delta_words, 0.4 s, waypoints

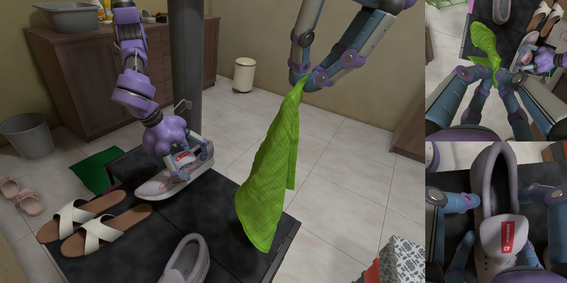R -61 475 521, 43 90 11, 3 11 -99, 87, tips 0 -48 176, 55 -2 177, 4 58 177, -63 -5 178. L 145 117 334, -26 97 -2, -87 -24 -42, 0, tips 0 6 180, 15 -5 179, 4 -14 181, -10 -3 181. Camera 572, 3 60 80, 100 -5 0

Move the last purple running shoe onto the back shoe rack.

R right 11 up 11 near 69 tipnear 2 ccw 6 tipright 1 close 15t501515495i478488493m490482496r518513497 L right 0t500472481i463505473m496541469r541503467
